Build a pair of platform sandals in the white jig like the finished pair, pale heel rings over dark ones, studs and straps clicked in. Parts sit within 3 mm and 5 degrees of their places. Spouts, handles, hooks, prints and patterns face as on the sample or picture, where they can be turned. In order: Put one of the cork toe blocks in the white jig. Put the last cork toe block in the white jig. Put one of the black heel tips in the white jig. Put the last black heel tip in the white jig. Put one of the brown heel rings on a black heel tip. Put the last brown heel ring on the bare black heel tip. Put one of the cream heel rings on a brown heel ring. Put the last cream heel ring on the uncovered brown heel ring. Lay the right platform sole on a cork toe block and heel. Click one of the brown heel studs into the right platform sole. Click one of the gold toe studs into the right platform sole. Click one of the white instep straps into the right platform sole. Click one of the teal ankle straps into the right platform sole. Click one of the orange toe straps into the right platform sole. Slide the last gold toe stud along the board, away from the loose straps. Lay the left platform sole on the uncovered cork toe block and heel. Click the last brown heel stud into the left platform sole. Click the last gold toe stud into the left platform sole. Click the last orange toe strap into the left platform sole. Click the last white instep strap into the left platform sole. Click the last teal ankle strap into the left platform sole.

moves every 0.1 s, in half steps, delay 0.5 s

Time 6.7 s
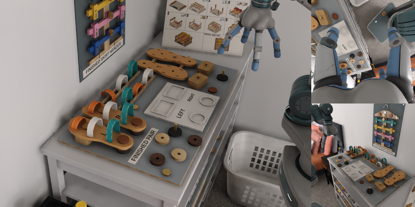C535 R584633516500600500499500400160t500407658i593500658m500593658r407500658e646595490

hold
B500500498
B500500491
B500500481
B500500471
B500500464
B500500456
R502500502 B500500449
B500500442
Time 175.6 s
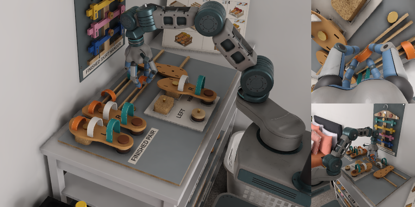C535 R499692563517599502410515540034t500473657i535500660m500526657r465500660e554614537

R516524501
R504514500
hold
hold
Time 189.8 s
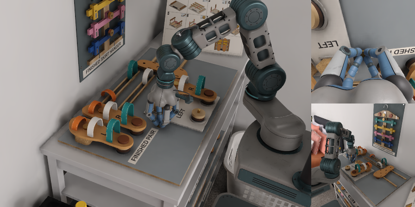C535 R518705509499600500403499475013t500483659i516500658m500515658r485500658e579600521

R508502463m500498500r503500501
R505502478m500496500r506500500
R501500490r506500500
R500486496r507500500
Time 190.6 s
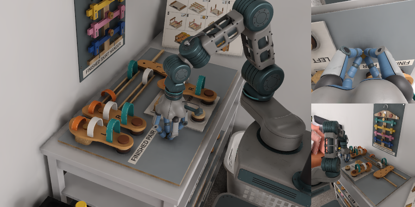C535 R524705494500600501403500475015t500484658i516500658m500518657r484500657e579599517

hold
hold
hold
R500484504t500489499i511500499m500512500r488500500
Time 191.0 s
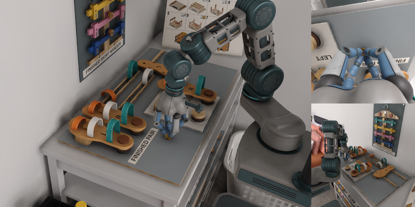C535 R524699494500600500403500475013t500484658i516500658m500516657r488500657e582598518

R501464512500502500500t500479499i523500499m500523500r476500500
R502448536500518500500t500468500i533500500m500533500r467500500
R504440560500536500500t500466501i537500500m500537500r463500500
R507448576500550500500t500462500i539500500m500539500r461500500
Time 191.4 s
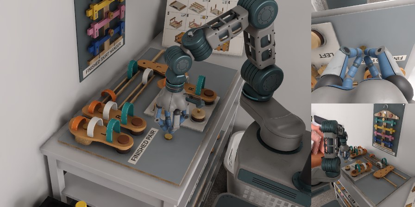C535 R524697494500600500403500475013t500484658i516500658m500516657r484500657e583598518

R509460582500558500500t500470499i531500499m500531499r469500499
R507472580500560498500t500482499r481500499
R507478578500562498500m500509499
R506482572502562500500
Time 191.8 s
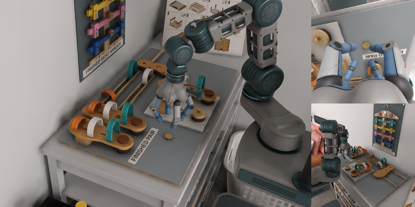C535 R524689499500600500401500483066t500457658i542500658m500542658r458500658e586596520

R508482568502560500500
R506484566500560500500r499500500
R506484566500560500500e509504515
R506484562500560500500e507506516
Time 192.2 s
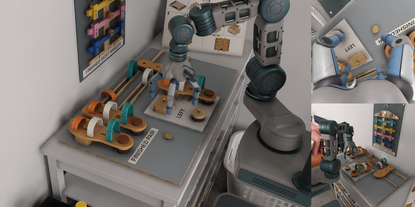C535 R526681516500600499403500525135t500422658i577500657m500577658r423500657e594595526

R506484560500560500500e505504514
R504486560502560500500
R506486560502560500500
R506484560500560500500
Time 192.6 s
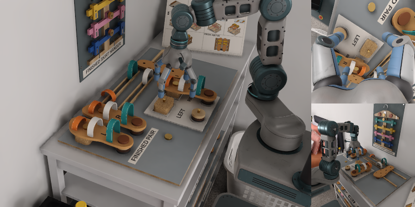C535 R527677531500600500425500566138t500421658i578500657m500579657r421500657e597595529

R506484562500560500500
R506488562500560498500
R506488562500560500500
R506488562500560500500
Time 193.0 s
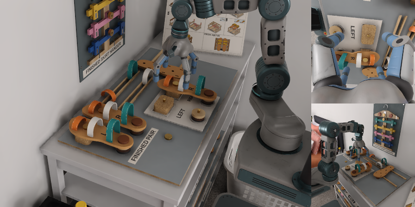C535 R528674544500600500461500592138t500421658i578500657m500579657r421500657e598596532

R506490564502560500500
R506494568502560500500
R506496570500560500500
R506498574500560500500
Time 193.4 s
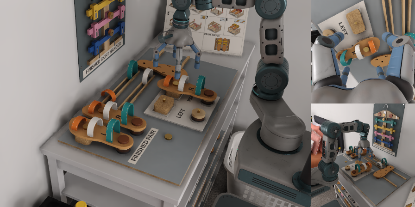C535 R530670559500600499511501599138t500421658i578500657m500579657r421500657e597596535

R507504578502560500500e482514533
R507514582502560500500e482518539
R509528586500560500500
R507556576500550500500
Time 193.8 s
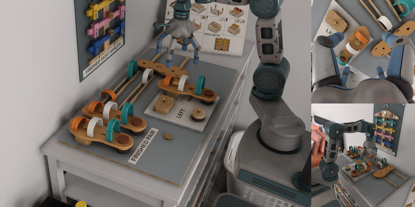C535 R531669571500600499548501587138t500421658i578500657m500579657r421500657e595597538

R504582560502538500500
R502592534502520500500
R501590512
R500572500
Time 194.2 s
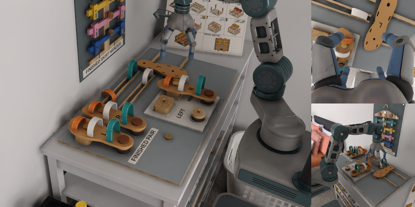C535 R533671588500600499582500557138t500421658i578500657m500579657r421500657e591600545

R500548498
R500524498
hold
hold
